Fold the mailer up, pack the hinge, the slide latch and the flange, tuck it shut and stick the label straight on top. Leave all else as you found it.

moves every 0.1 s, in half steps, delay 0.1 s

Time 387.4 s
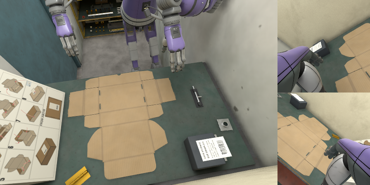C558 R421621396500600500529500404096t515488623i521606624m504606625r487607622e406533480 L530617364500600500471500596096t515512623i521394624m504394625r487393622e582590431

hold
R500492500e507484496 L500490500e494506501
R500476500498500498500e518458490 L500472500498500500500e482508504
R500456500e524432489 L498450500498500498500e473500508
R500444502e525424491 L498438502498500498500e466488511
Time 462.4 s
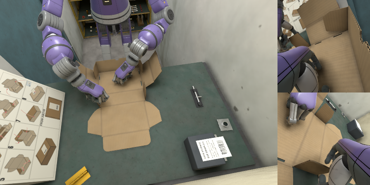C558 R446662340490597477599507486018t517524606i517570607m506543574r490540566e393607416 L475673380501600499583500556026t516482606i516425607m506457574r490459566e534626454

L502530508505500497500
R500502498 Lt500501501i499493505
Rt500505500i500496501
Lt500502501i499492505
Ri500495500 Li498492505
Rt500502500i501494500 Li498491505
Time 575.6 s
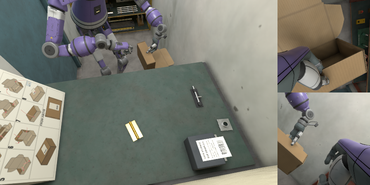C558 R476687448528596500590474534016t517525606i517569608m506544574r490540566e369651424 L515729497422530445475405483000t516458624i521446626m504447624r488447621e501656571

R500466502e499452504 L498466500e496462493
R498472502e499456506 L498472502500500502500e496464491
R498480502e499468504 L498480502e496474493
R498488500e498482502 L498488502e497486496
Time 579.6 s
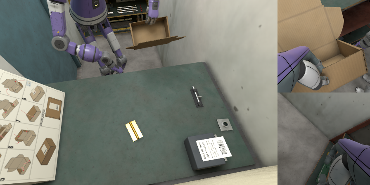C558 R449745442475594479595528513016t517525606i517569608m506544574r490540566e374656445 L513645481474591533491463593000t516458624i521446626m504447624r488447621e534620555

L526452476478532500500
L528452476478532502500
L529452474478532504500
L531452471479532506500
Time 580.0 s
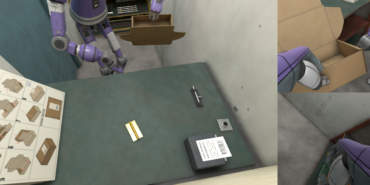C558 R449745442475594479595528513016t517525606i517569608m506544574r490540566e374656445 L519635475479595524514478597000t516458624i521446626m504447624r488448621e536618552

L531456471481532506500t502463479i497532481m501510495
L530454469481534506500
L530456465481534508500
L528458466483532508500
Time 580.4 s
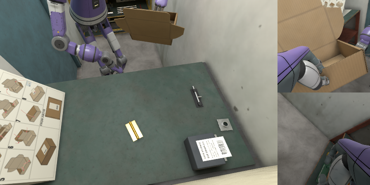C558 R449745442475594479595529513016t517525606i517569608m506544574r490540566e374656445 L525626468479596516537492593000t516458624i521446626m504447624r488448621e538618543

L518474478489520504500
hold
hold
hold
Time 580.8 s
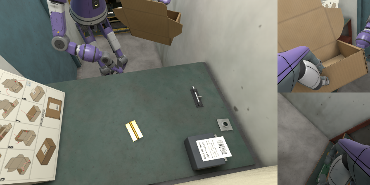C558 R449745442475594479595528513016t517525606i517569608m506544574r490540566e374656445 L527622465479597514546498589000t516458624i521446626m504447624r488448621e538617538

hold
B502501495
B505503487
B509506476
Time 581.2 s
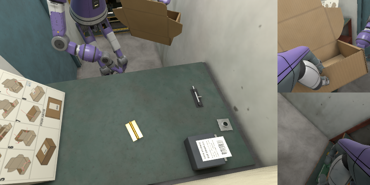C558 R448745441474594479595528512016t517525606i517569608m506544574r490540566e374656446 L527622464479597514547497588000t516458624i521446626m504447624r488448621e540617536

L504500497 B512509466
B516511457
B519513448
B522515441
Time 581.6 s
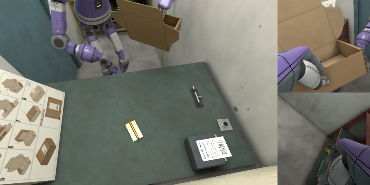C558 R447745436472594482596528501016t517525606i517569608m506544574r490540566e373656449 L527622449481597516556497583000t516458624i521446626m504447624r488448621e548617520

B525516432
B527517427
B529519422
B530520419
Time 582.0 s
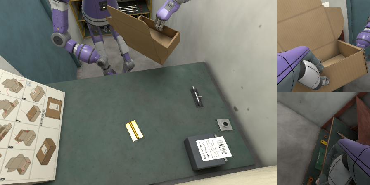C558 R442745428469594488594528481016t517525606i517569608m506544574r490540566e372656456 L523622424484597520572497569000t516458624i521446626m504447624r488448621e558617489

B531520416
L500500500 B531520415
B532520414
B531520415
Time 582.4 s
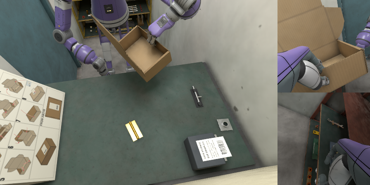C558 R434745420467594496587528459016t517525606i517569608m506544574r490540566e373656464 L512622397490597523587497550000t516458624i521446626m504447624r488448621e561617451

B530519418
B529519421
B528518424
B526517429
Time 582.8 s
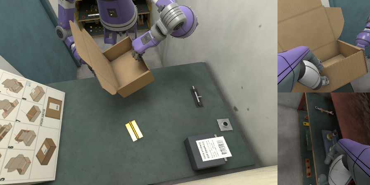C558 R425745414467594504575528441016t517525606i517569608m506544574r490540566e375656471 L496622374495597525596497529000t516458624i521446626m504447624r488448621e556617416

B523515437
B520513445
B517512454
B514510462
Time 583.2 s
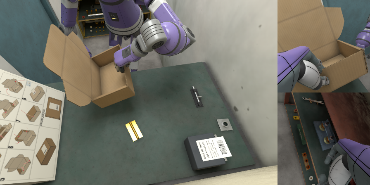C558 R417745411468594509565528429016t517525606i517569608m506544574r490540566e378656475 L481622360499597526599497513000t516458624i521446626m504447624r488448621e547617392

R500500500 B510507471
B506504481
B503502492
hold
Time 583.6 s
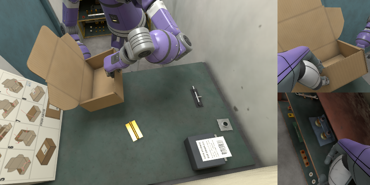C558 R414745411469594511560528425016t517525606i517569608m506544574r490540566e379656477 L475622356501597525600497507000t516458624i521446626m504447624r488448621e543617383

hold
L500500500500500502500
hold
hold
